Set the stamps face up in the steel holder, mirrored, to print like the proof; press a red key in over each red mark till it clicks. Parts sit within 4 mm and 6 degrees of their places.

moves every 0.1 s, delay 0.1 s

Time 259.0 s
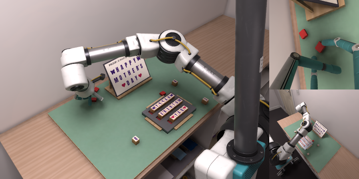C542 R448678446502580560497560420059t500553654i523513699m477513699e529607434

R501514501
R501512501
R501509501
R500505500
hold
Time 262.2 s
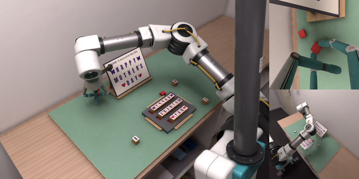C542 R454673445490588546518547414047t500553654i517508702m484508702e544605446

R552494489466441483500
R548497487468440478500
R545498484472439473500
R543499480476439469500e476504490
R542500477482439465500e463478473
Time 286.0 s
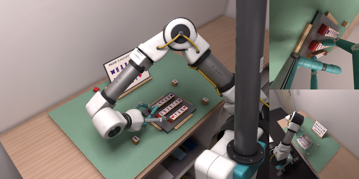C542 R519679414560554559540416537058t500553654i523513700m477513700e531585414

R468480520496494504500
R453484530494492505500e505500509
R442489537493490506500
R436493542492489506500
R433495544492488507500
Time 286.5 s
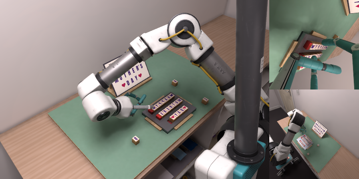C542 R503673423552562560541421546058t500553654i523513700m477513700e534583417

R432496545492487507500
R432496545491487507500e491518509
R432496545491487506500
R432497546491487506500
R432498545491487506500
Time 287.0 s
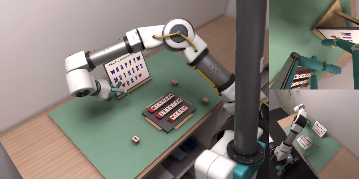C542 R476673441537573558539431561058t500553654i523513700m477513700e532589421

R433504545491487506500
R436511542491488506500
R447518535493490504500e476548501
R461521526495492503500e479543500
R476516515
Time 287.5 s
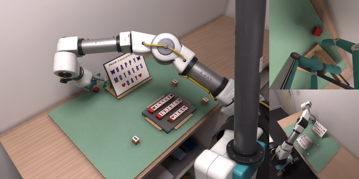C542 R451677458524581553533442575058t500553654i523513700m477513700e524603422

hold
hold
hold
hold
hold
R501503500500500501500
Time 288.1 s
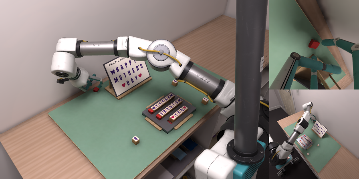C542 R446681461521583552531444576058t500553654i523513700m477513700e521610422

R501508501
R502512502
R502514502
R502512501
R502509501
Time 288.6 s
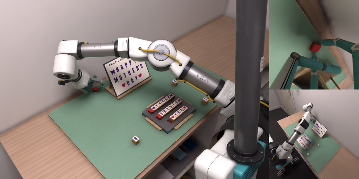C542 R447684462521583552532444576058t500553654i523513700m477513700e521611424

R501505500
hold
hold
hold
Ri495497500m504498501
Ri496498501
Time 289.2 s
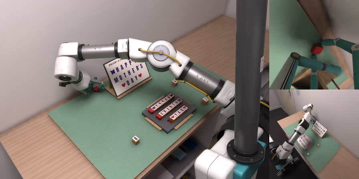C542 R447686462521583552532444577058t500553654i523513700m477513700e521612425

hold
Ri496498501m505497500
Ri495497500m505497500
Ri494497500m505497500
Ri494497499m506497499
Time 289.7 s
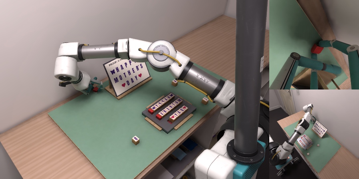C542 R447686462521583552532444577048t500553654i516509701m484509701e521612425

Ri493497499m507497499
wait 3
R500497499
R500493499
R501486499
R502479498500501500500
R507470493500505500500
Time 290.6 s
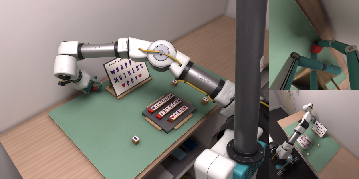C542 R447684462521583552532444577046t500553654i516507702m485507701e521611424

R513464486500512500500
R524466475500523500500
R535472464500533500500
R544483457500541500500
R549490453500546499500
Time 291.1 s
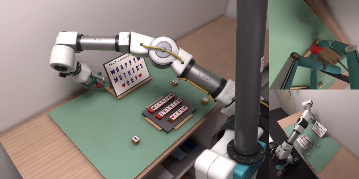C542 R455673454532583545550445567046t500553654i516507702m485507701e522607422

R553495452500548499500e510497513
R554499452500549499500e515491517
R554506453500548499500e522491525
R553514456499546499500e525496533
R544521463499539499500
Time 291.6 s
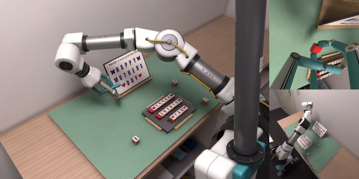C542 R476672434552583518580445525046t500553654i516507702m485507701e527603427

R534525472499530499500
R521525482
R510524489
R504520495500504500500
R501516497500502500500
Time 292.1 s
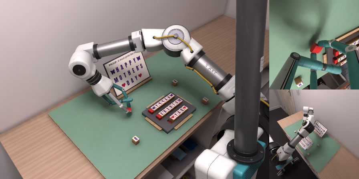C542 R487682425556583500583444499046t500553654i516507702m485507701e534604437

R501510499
R500506499
R500503499
hold
hold
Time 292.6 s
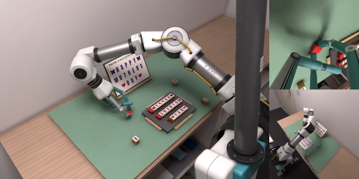C542 R487686424556583499583444498046t500553654i516507702m485507701e534606438

hold
hold
Ri505503500m495503500
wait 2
Ri503502499m497502499
Ri501502499m499502499
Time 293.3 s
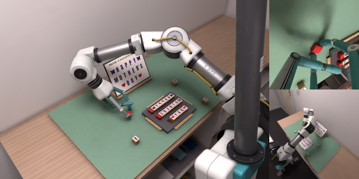C542 R487686424556583499583444498054t500553654i521510701m480510701e534606438

Ri500502499
Ri500501499m500501499
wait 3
R500495498
R500491498
R500486498
R501483499500499501500
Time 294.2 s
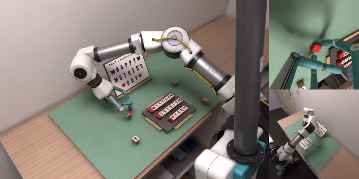C542 R487684424556583499583444498055t500553654i521512700m479512700e534606438

R501476498500495504500
R503469498499489508500
R506469496498479516500e532466508
R508473496496470523500
R511482497493463529500
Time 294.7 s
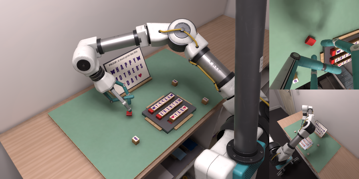C542 R487676424547588505588453510055t500553654i521512700m479512700e539599439

R511489499489459531500
R511494501485457531500
R510496503481456530500
R509497504478456527500
R508498506475456525500e566550546
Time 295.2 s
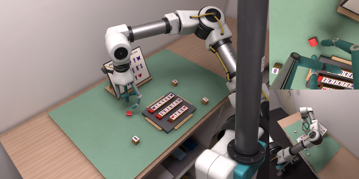C542 R489673425504600502578495563055t500553654i521512700m479512700e566594454

R506500508472457521500
R504501509470457518500
R502506509468457514500
R500511509469459511500
R499514507473466507500
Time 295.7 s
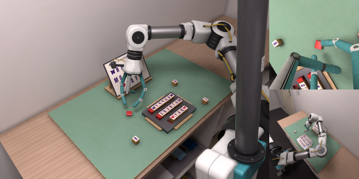C542 R490673425489592461528540587055t500553654i521512700m479512700e585615469

R498514504480474505500
R499510501488484503500
hold
hold
R500500499499499500500
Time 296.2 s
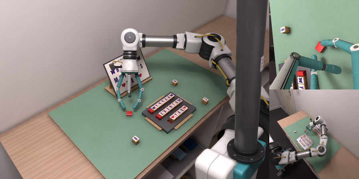C542 R490677426498580440501560580055t500553654i521512700m479512700e580630471

hold
hold
R500504498500501499500
R500509497501501499500
R500514496
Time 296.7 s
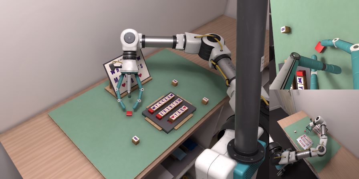C542 R490678426499580439501561580055t500553654i521512700m479512700e580630471

R500514496e500505501
R500512496e501505501
R500509496e500503500
hold
hold
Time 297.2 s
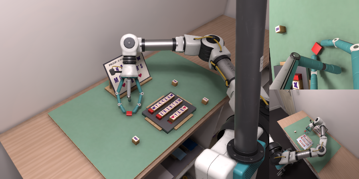C542 R490683425499580440502560580055t500553654i521512700m479512700e580632471

R500501498
hold
hold
hold
Ri495497500m504498501
Ri496498501
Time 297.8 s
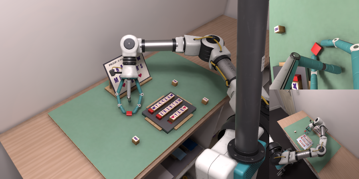C542 R490684425499580440502560580055t500553654i521512700m479512700e580632471

Ri496498501m504498501
Ri495498500m505497500
Ri494497500m506497500
hold
Ri494498499m506498499
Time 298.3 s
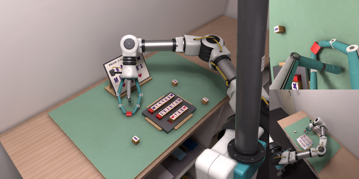C542 R490684425499580440502560580048t500553654i517508701m483509702e580632471

Ri494499499
hold
hold
R500496499
R500492499
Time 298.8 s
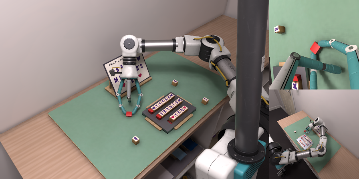C542 R490684425499580440502560580048t500553654i516508702m483508702e580632471

R500485498
R501479498501501500500
R504474496504502499500
R509471493509504499500
R517473488518508497500
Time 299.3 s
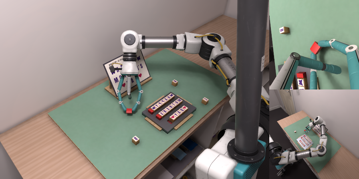C542 R490677424499581442503558581048t500553654i516508702m483508702e580630471

R524477483526511495500e515454493
R530484480532514492500e511445488
R532490478535515490500
R532495477536515489500
R531497477536515487500
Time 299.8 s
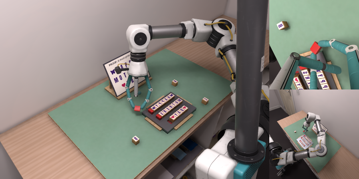C542 R500672420500597474521525595048t500553654i516508702m483508702e584612468

R531498478536516485500
R530499478535516484500
R529501479534516482500e453453455
R529502479533516481500
R528503480533516478500
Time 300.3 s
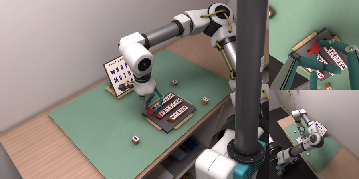C542 R513672415520596519540475588048t500553654i516508702m483508702e572592455

R528504481532516477500
R527509482530516476500e438485442
R526514484527515476500e441490439
R522517487522512480500
R516517491516509485500
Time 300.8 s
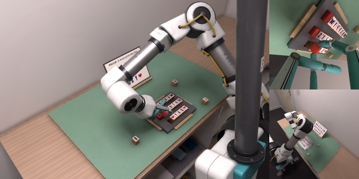C542 R526674410554571546540431560048t500553654i516508702m483508702e549582432

R510512495510506491500
hold
hold
R501500498
hold
